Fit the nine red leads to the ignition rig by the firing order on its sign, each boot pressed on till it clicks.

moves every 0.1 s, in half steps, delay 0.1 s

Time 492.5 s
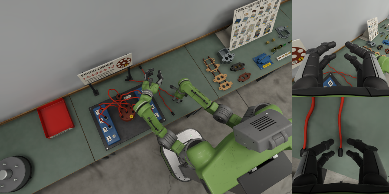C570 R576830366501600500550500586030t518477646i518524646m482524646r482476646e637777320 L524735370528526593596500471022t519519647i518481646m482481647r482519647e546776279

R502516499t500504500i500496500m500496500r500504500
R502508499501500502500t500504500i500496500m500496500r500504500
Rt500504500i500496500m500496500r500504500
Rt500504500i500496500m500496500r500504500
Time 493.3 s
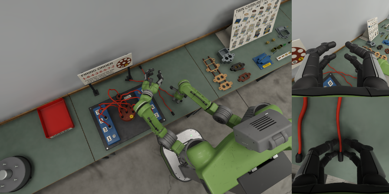C570 R576835366500600500552500585012t518487646i518515646m482515646r482485646e638779320 L524735370528526593596500471022t519519647i518481646m482481647r482519647e546776279

R502502499t500504500i500496500m500501500r500499500
Rt500504500i500496500m500501500r500499500
Rt500505500i500495500
Rt500505500
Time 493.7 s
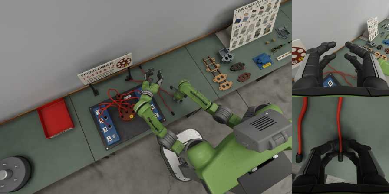C570 R576835366500600500552500585005t518491647i518512647m482515647r482485646e638779320 L524735370528526593596500471022t519519647i518481646m482481647r482519647e546776279

Rt500506500i500494500
Rt500507499i500493499
Rt500507497i500491496m500494498r500506498
Rt500516491i500478489m500481492r500519492
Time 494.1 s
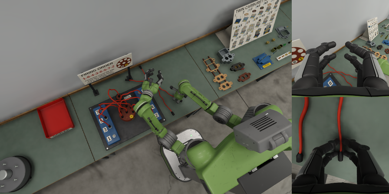C570 R576834366500600500552500585003t518492649i518511648m482515647r482485647e638779320 L524735369528526593596500471022t519519647i518481646m482481647r482519647e546776279

R503500501t500524486i500467481m500470485r500529485
R503472501499498503500t500526485i500464478m500469483r500531483
R504440502502496506500t500524487i500468482m500473486r500527486
R506418501503494512500t500517491i500476488m500483492r500518492
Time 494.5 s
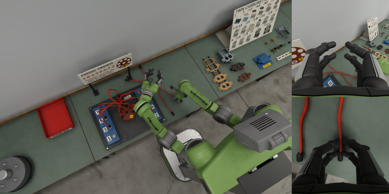C570 R576832366499600500552500586003t519492648i518511648m482511646r482488646e638778320 L523735370528526593596500471022t519519647i518481646m482481647r482519647e546776279

R507410503506492520500t500514493i500481491m500487494r500513494
R507404507508488526500t500516493i500479491m500485494r500515494
R507402510507486529500t500518491i500476488m500481492r500519492
R507400510510486532500t500520490i500473486m500478490r500522490
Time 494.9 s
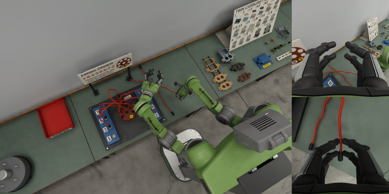C570 R577813367485599504546503589003t519492648i518511648m482512646r482488646e642777318 L524735370528526593596500471022t519519647i518481646m482481647r482519647e546776279

R507402510510486532500t500522488i500470483m500475487r500525487
R507402510508484533500t500524487i500467481m500473485r500527485
R507402510508484533500t500526485i500464478m500470483r500530483
R507402510510484532500
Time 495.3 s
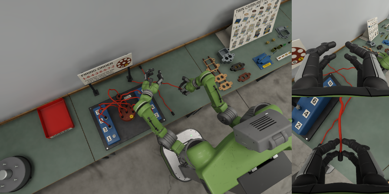C570 R577791370460591508534507594003t519492648i518511648m482511646r482488646e646778319 L524735370528526593596500471022t519519647i518481646m482481647r482519647e546776279

R507402510510484532500
R507402510510484532500
R507402510509486535500
R507400510509486535500
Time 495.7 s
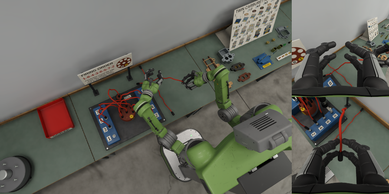C570 R577769372438578508520506598003t519492648i518511648m482511646r482488646e646776324 L524735370528526593596500471022t519519647i518481646m482481647r482519647e546776279

R508404512510484532500 L507502503t500502500i500497501m500498500r500502500
R510408518509486530500 L529518529503492501500t500508500i500492501m500492500r500508500
R515414529507488529500 L551538557504486499500i500491500m500491500r500509500
R526424542506492523500 L561550568504488499500m500493500r500507500
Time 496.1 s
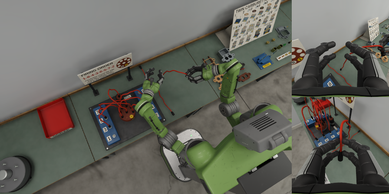C570 R578747375420560505508503600003t519492648i518511648m482511646r482488646e648772331 L526737373525525593597500474027t519522647i518479647m482479647r482521647e549778279

R534434557504494517500 L558556567504490499500
R540442570502498511500 L554562562506496498500
R544448579501500509500 L552568559511500498500t500501499
R546452582 L550572556515502497500
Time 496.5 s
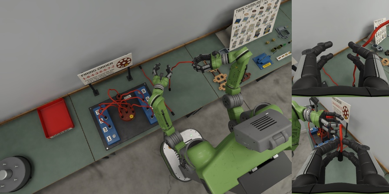C570 R585732388413549502503500600003t519492648i518511648m482511646r482488646e651763342 L538749388519522596598500480039t519527647i518472646m482472647r482528647e558787280

R550452584502502506500 L550572553519506496500
R550452584502502506500 L548574545518508495500
R547452584502502506500 L544578536517510496500
R547452584501502504500 L536582521511516498500
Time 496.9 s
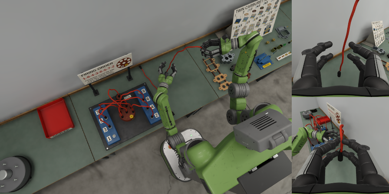C570 R596721407411545502502500600003t519492648i518511648m482511646r482488646e656750355 L549765400523510597597500477040t519528646i518472646m482472647r482528647e564796278

R546454582501502504500 L527586508504522499500
R541458571502502506500 L517578496498522501500
R533466560 L509566489496522501500
R524476542 L505546487496518501500
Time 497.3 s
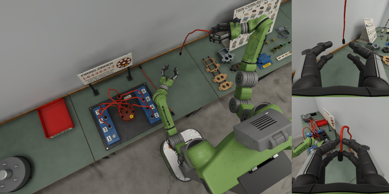C570 R606711425409542502502501600003t519492648i518511648m482511646r482488646e662736366 L556784403536506593593500463040t519528646i518472646m482472647r482528647e564802277

R514484524 L502530489497510502500
R505492511501502502500t500524487i500468482m500474486r500526486 L502514492497506502500
Rt500517492i500476489m500483492r500517492
Rt500514493i500481491m500487494r500513494 L501500497
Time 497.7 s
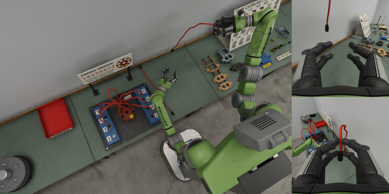C570 R610707432409541502503500600003t519492648i518511648m482511646r482488646e664730371 L557791401545509589589500455040t519528646i518472646m482472647r482528647e563803278

hold
Rm500486494
L499498498
hold
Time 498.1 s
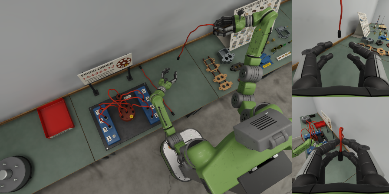C570 R610707432409541503503500600003t519492648i518511648m482512646r482488646e664730371 L558792401545509589589500455040t519528646i518472646m482472647r482528647e563803278

hold
L498498497
R497498495
L498500497
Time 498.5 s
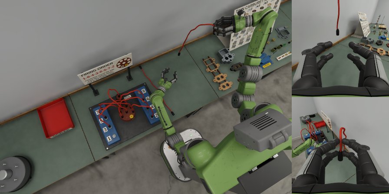C570 R610707432409541503503500600003t519492648i518511648m482512646r482488646e664730371 L557792401545509589589500455040t519528646i518472646m482472647r482528647e563803278

hold
R499498496
hold
hold
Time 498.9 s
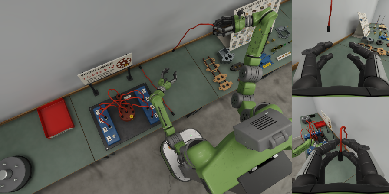C570 R609707432409541503503500600003t519492648i518511648m482512646r482488646e664730370 L557792401545509589589500455040t519528646i518472646m482472647r482528647e563803278

hold
hold
hold
hold
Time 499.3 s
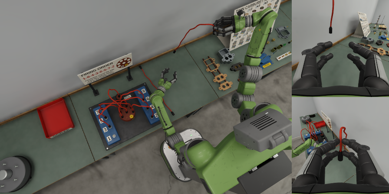C570 R610707432409541503503500600003t519492648i518511648m482512646r482488646e664730370 L557792401545509589589500455040t519528646i518472646m482472647r482528647e563803278

hold
hold
hold
hold
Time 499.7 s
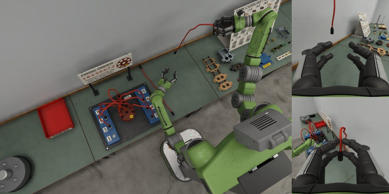C570 R609707432409541503503500600003t519492648i518511648m482512646r482488646e664730370 L557792401545509589589500455040t519528646i518472646m482472647r482528647e563803278

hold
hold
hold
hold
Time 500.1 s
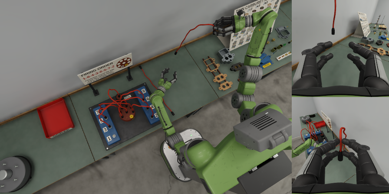C570 R609707432409541503503500600003t519492648i518511648m482512646r482488646e664730370 L557792401545509589589500455040t519528646i518472646m482472647r482528647e563803278

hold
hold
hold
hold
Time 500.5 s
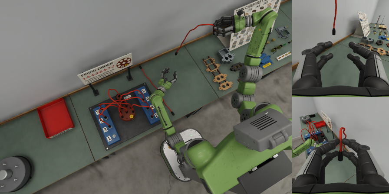C570 R609707432409541503503500600003t519492648i518511648m482512646r482488646e664730370 L557792401545509589589500455040t519528646i518472646m482472647r482528647e563803278

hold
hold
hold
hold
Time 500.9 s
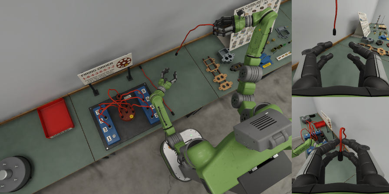C570 R609707432409541503503500600003t519492648i518511648m482512646r482488646e664730370 L557792401545509589589500455040t519528646i518472646m482472647r482528647e563803278

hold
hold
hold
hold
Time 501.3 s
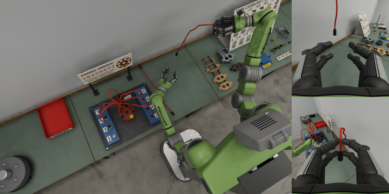C570 R609707432409541503503500600003t519492648i518511648m482512646r482488646e664730370 L557792401545509589589500455040t519528646i518472646m482472647r482528647e563803278

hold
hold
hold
L507488529504500499500t500498500i500502500m500503500r500497500
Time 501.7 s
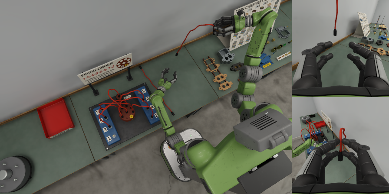C570 R609707432409541503503500600003t519492648i518511648m482512646r482488646e664730370 L557792401545509589589500455040t519528646i518472646m482472647r482528647e563803278

L516480559509500499500i500503499m500504499r500496499
L518478570509500499500t500491498i500514497m500514496r500485496
L518478570507500500500t500497500i500503500m500502500r500498500
L518476570508500502500t500494499i500509498m500510498r500490498
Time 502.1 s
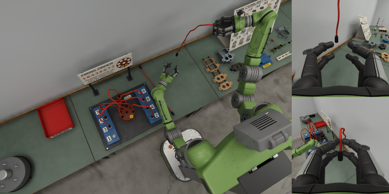C570 R609707432409541503503500600003t519492648i518511648m482512646r482488646e664730370 L560788414546504589589502454028t519523645i518479645m482480645r482520645e561801286

L516478566510498500500t500502502i500496502m500495502r500505502
L515480558507498500500t500502501
L514482549506498498500
L510486537504500499500
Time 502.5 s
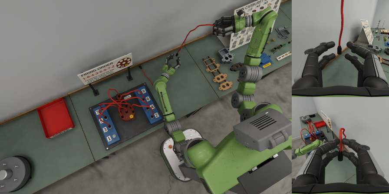C570 R610707432409541503503500600003t519492648i518511648m482512646r482488646e664730370 L564783428546499589589505455030t519523647i518478646m482478646r482522646e560796298

L507492524503500501500
L503494512
L502496503
hold
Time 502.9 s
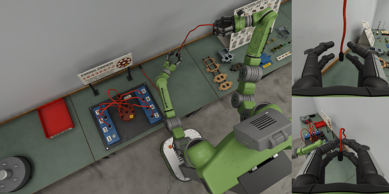C570 R610707432409541503503500600003t519492648i518511648m482512646r482488646e664730370 L566782434546497589589506455032t519524647i518476647m482476647r482523647e559794304

hold
hold
L506500508496500501500t500495500i500505500m500505500r500495500
L514502517489500502500
L514500517489500502500t500495500i500505500m500505500r500495500
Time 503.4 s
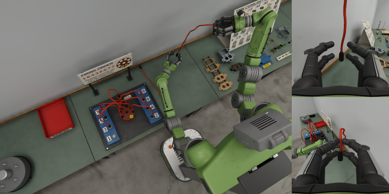C570 R609707432409541503503500600003t519492648i518511648m482512646r482488646e664730370 L566782435545499589589505455030t519523647i518477647m482477647r482523647e560793305

L511500512494500502500t500495500i500505500m500505500r500495500
L506496508t500495500i500505500m500505500r500495500
L502498503t500495500i500505500m500505500r500495500
Lt500495500i500506500m500505500r500495500
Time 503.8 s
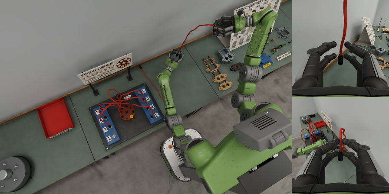C570 R610707432409541503503500600003t519492648i518511648m482512646r482488646e664730370 L569783438546504589589504454017t519516647i518483647m482483647r482517647e560790308

L501498497t500495500i500506500m500505500r500495500
Lt500495500i500506500m500505500r500495500
Lt500495500i500506500m500500499r500500499
Lt500495500i500506500m500500499r500500499
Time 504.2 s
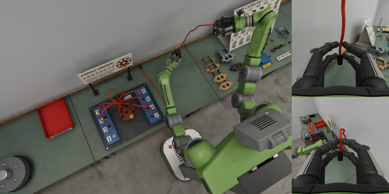C570 R609707432409541503503500600003t519492648i518511648m482512646r482488646e664730370 L569783439545504589589504454005t519511647i518489647m482486647r482513647e560790308

Lt500494499i500507499
Li500508499
Lt500491495i500513494m500510496r500490496
Lt500486493i500519490m500517493r500483493
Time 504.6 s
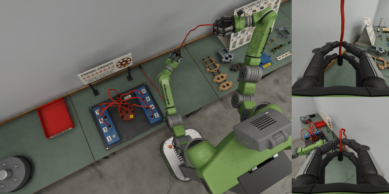C570 R610707432409541503503500600003t519492648i518511648m482512646r482488646e664730370 L569783439545504589589504454004t519510648i518491648m482486647r482514647e560790308

Li500519490
hold
Lt499486494i500520491m500515494r500484494
Li500520490r500484493
Lt499485493i500521490m500516493r500483493
R495502493 L497492492t499484493i500522489m500517493r500482492
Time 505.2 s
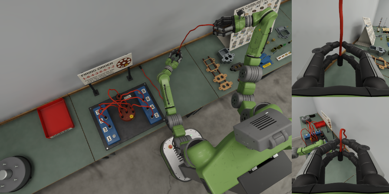C570 R610707432409541503503500600003t519492648i518511648m482512646r482488646e664730370 L569783439545504589589504454002t519510647i518491648m482488646r482512646e560790308

R478518479501502504500 L491464465498504501500m500518492
R461534464502502506500 L481434436497508499500i500523488r500481491
R452540455500502507500 L476420422497510499500t500482492i500525487m500520491r500479490
R450542454500502507500 L478418421497510499500t500480490i500528485m500523489r500476488
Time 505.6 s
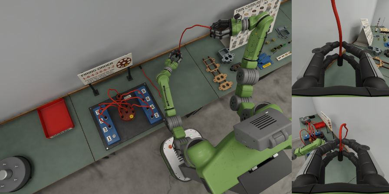C570 R605711429408539504504500600003t519492648i518511648m482512646r482488646e662738368 L567776432548505588588504452002t519509647i518491648m482488646r482512646e559790304

R452544458500502507500 L479418423499512498500t499478489i500531482m500526487r500473486
R453544459500502507500 L479418423499512498500t499476487i500534479m500528484r500470483
R453544459500502507500 L480420424497512499500t499475486i500535478m500530483r500469482
R452544458500502507500 L479418423497512499500
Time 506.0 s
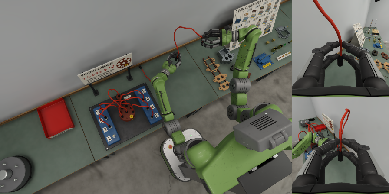C570 R594721420406533506507500600003t519492648i518511648m482512646r482488646e657753360 L563758415554506584584502446002t519509647i518491648m482489646r482511646e556788298

R452542458500502507500 L478416421497512499500
R452544458500502507500 L478418421497512499500
R452544458500502507500 L476422422498510501500
R451544461500502507500 L474428423498508501500
